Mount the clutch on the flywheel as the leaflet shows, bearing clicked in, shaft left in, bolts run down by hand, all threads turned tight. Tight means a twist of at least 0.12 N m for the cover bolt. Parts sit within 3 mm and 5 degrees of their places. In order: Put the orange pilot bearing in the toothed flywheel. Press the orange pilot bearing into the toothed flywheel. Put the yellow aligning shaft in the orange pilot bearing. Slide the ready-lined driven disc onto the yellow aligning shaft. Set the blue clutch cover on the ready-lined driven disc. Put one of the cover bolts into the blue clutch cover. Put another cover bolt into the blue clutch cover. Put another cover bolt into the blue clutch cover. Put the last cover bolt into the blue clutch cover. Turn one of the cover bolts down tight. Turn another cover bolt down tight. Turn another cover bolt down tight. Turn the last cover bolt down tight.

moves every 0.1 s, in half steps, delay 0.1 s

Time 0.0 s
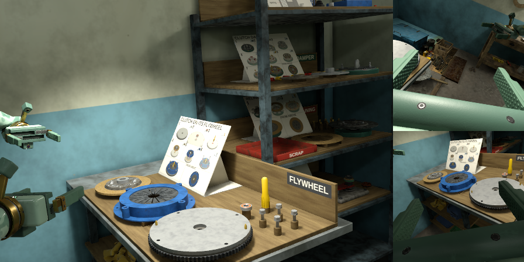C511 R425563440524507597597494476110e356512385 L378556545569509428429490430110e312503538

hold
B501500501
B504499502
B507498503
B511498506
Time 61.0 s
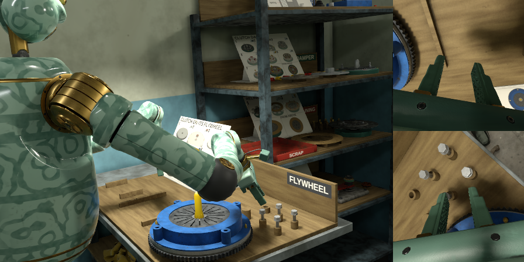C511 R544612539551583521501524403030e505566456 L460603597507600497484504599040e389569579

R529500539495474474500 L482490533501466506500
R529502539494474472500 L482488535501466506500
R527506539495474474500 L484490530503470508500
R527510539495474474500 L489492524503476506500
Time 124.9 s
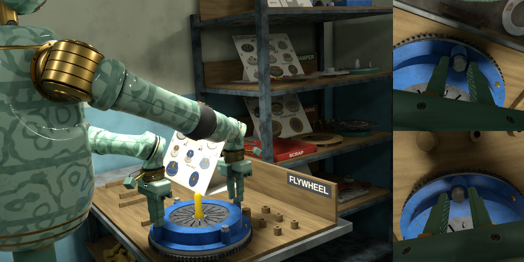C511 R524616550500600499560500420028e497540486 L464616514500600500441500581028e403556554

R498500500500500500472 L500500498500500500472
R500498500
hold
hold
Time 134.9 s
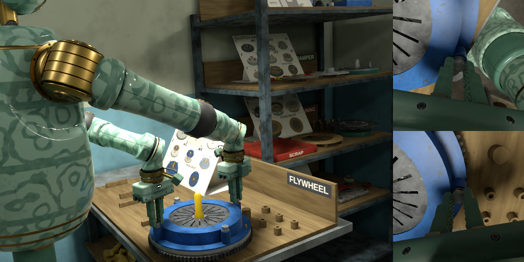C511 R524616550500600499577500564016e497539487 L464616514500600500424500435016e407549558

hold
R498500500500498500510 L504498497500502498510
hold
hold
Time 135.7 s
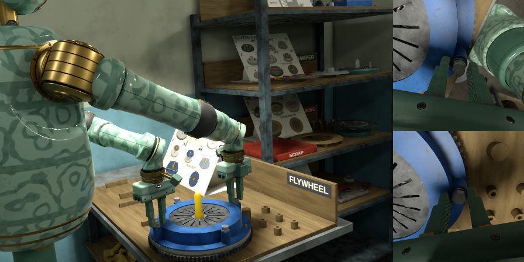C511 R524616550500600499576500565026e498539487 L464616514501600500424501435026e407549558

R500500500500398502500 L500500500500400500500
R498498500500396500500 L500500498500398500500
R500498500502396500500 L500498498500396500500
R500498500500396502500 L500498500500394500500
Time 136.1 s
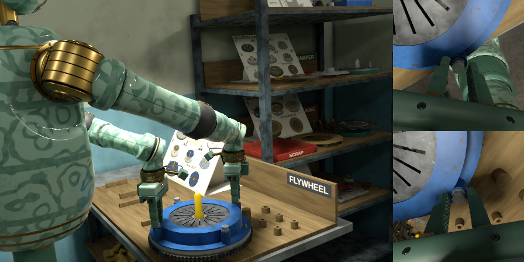C511 R523616550500600500504500600026e497540486 L464616514500600500496500400026e407550558

R500500500500396502500e502494502 L498500500500396500500
R498500500500396500500 L498500500500396500500
R500498498500396500500 L500498500500396502500
R500498498500396500500 L500498500500396502500
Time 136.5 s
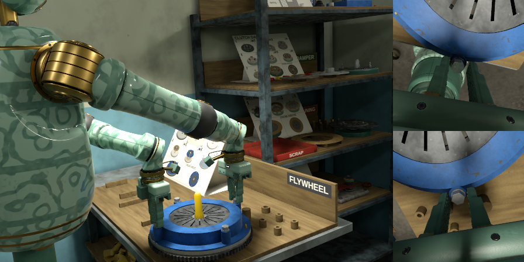C511 R523616550500600500439500579026e498539486 L464616514501600500562499421026e406551558

R500498500500396500500 L500500500500396500500
R500500500500396500500 L498500500500396500500
R498500500500396502500 L498500500500396502500
R498498500500396502500 L500500500500396502500
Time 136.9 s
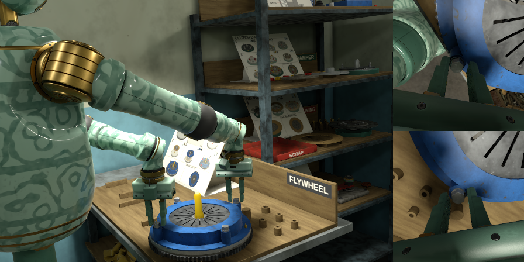C511 R524616550500600500401500510026e497540486 L464616514501600500600499490026e406552557

R500500498500396500500 L500500498502396500500
R500500498500398500500e500496502 L498498498502398500500
R498498500500396500500 L498498498500396500500
R498498500500394500500 L500500500500394500500
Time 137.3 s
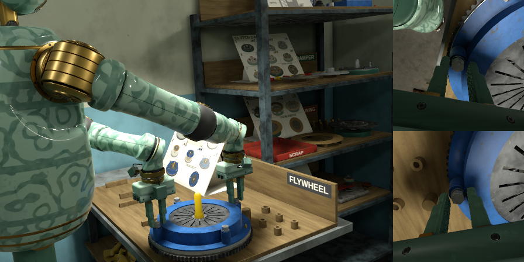C511 R524616550500600500423500436026e497540486 L464616514501600500577499564026e405553556

R500500500500394500500 L500500500500394500500
R500500500500398500500 L500498500500398500500e493512491
R500500500500396502500 L498500500500396500500
R500498500500394502500 L498500500500396500500
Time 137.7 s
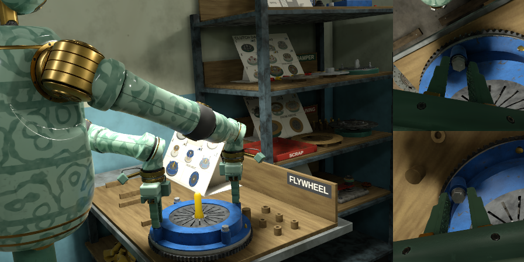C511 R524616550500600499493499400026e497540486 L464616514501600500506500600026e404555555

R498498500500396500500 L500500498500396500500
R500500498502398500500 L500500498500396500500
R500500498502398502500e506496497 L500498500500398500500
R500498500500404500500 L500498500500404500500
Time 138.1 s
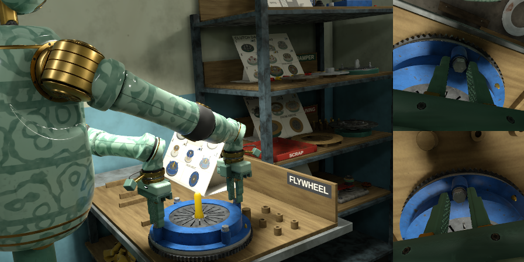C511 R523616550500600500575500433026e497540486 L464616514501600500425500566026e402558553

R500498500500440500500 L498500500500440500500
R498500500
L500500498500498500500
R500498500500500500474 L500500498500500500474
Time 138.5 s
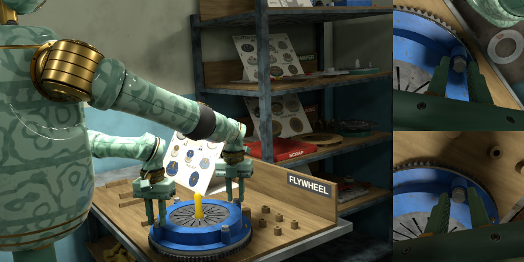C511 R524616550500600500594500465026e497540487 L464616514500600500406500535026e402558552

hold
hold
hold
R498498500500508500500 L502498500500508498500
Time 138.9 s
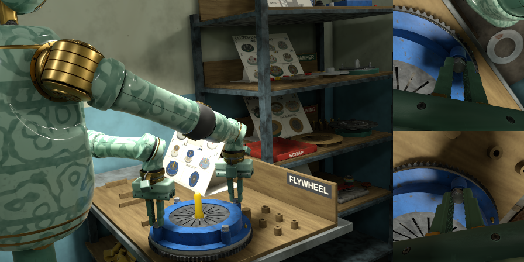C511 R524616550500600500594500465016e497540487 L464616514500600500406500535016e402558552

R498498500500546500500 L502498500500546498500
R498498500500584500500 L502498498500586498500
R498498500500600498500 L502498498500602498500
R498498500500604498500 L502498498498604498500
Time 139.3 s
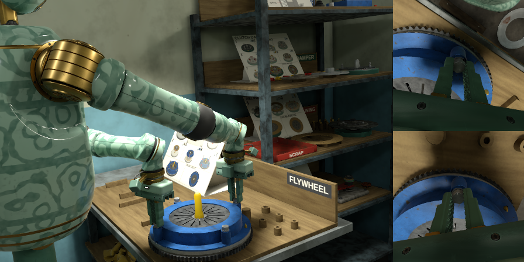C511 R524616550500600500563500422016e497540486 L464616514500600501437500578016e403557553

R498498500500606500500 L502498500498606500500
R498500500500606500500e504496499 L502498500500608498500
R498500500500604498500 L502498500500606498500
R498500500500606498500 L502498500500606498500
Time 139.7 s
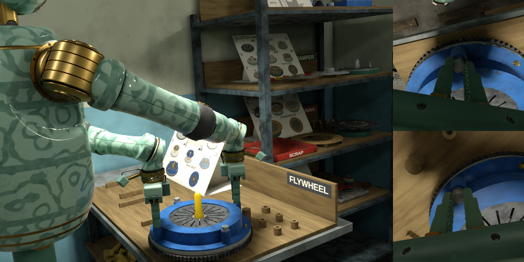C511 R524616550500600500497500400016e497540486 L464617514500600500502500600016e403556555

R498498500500606500500 L502498500500606498500
R498500500500602500500 L502498500500604498500
R498500500500602500500 L502498500500606498500
R498500500500604500500 L502498500500608498500
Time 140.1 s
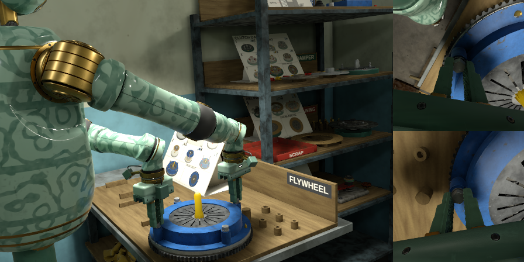C511 R524616550500600500419500441016e497540486 L464617514500600500580500559016e405554556

R498500498500604500500e502494500 L502498500500604500500
R498500498500604500500 L502498500500604500500
R498500498500604498500 L502498500498606498500
R498500500500606498500 L502498500498608498500
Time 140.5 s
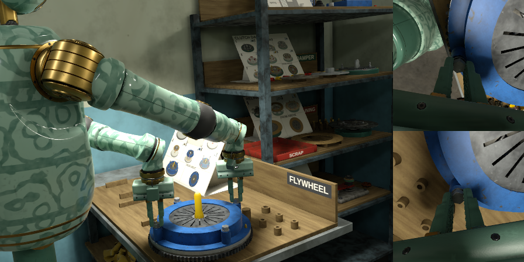C511 R524616550500600500400500508016e497539487 L464617514500600500600500493016e405552556

R498500500500604500500 L504498499500604498500
R498498500500606500500 L504498499500606498500
R498500498500602500500 L504498499500604498500
R498500500500604500500e504494499 L504498499500606498500
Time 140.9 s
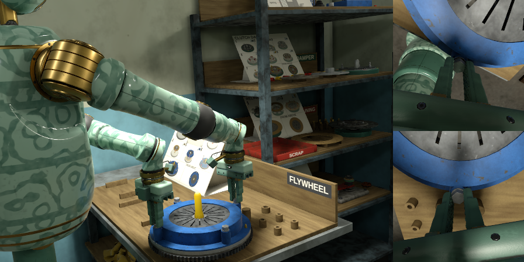C511 R524616550500600500436500577016e497540487 L464617514500600500565500424016e406551557

R498500500500606500500 L504498499498606498500
R498500500500604500500 L504498499498606498500
R498500500500604500500 L504498499498606498500
R498500500500604498500 L504498499497606496500
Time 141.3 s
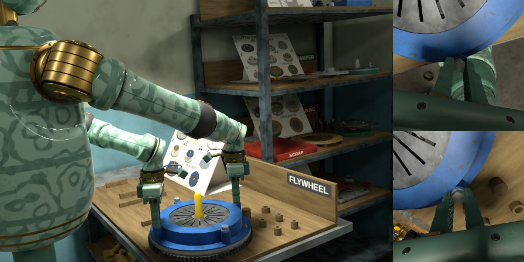C511 R524617550500600500521500598016e497539487 L464617514499600500480500402016e407550558

R498500500500604498500 L504498499497606496500
R498500500500598500500 L504498499500600498500
R498498500500560500500 L504498499500560498500
L504498499500522498500
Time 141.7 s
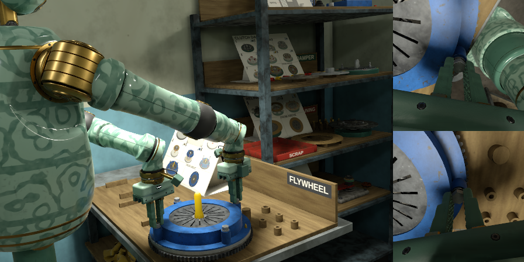C511 R524617550500600500577500564016e497539487 L464617514500600500424500435016e407549558

hold
hold
R498498500500500500510 L504498499500500498510
hold
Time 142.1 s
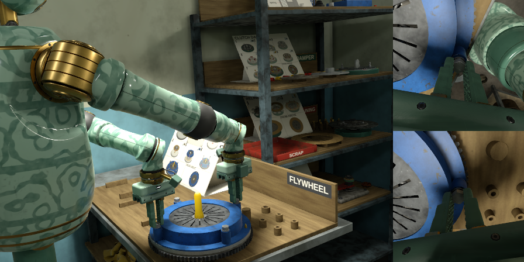C511 R524617550500600500578500563021e497539487 L464617514500600500423500436026e407549558

hold
hold
R500500498500492500500 L498498498500492500500
R500500498500458500500 L498498498500456500500
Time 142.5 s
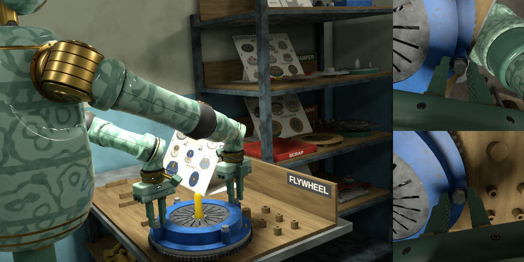C511 R524616550500600500577500564026e497539487 L464617514501600500423501436026e407549558

R500500500500420502500e500492502 L500500500500416500500
R500498500500404502500 L500500500500398500500
R500498500500400500500 L498500500500396500500
R498500498500402500500 L498500500500398500500
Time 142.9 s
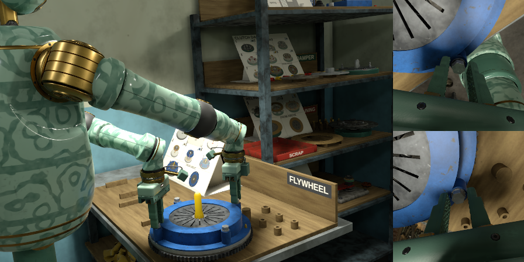C511 R524617550500600500518500598026e497539487 L464617514501600500486500401026e407550558

R500498498500402500500 L500498500500396500500
R500498500500402502500 L500498500500394502500
R500500500500402502500 L500500498500396502500
R498500500500400500500 L500500498500396500500
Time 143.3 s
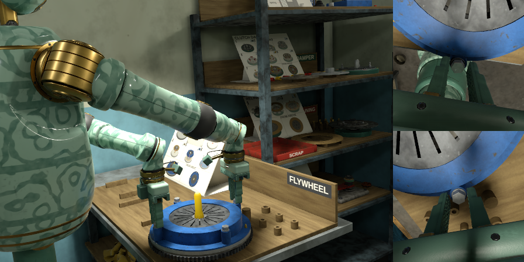C511 R524617550500600500445500584026e497540487 L464617514500600500562500422026e406551557

R498498500500402500500 L500500500502398500500
R500498500500404500500 L498500500502398502500
R500500498500402500500 L498498498500396500500
R500500498500400502500e502496502 L500498500500394500500
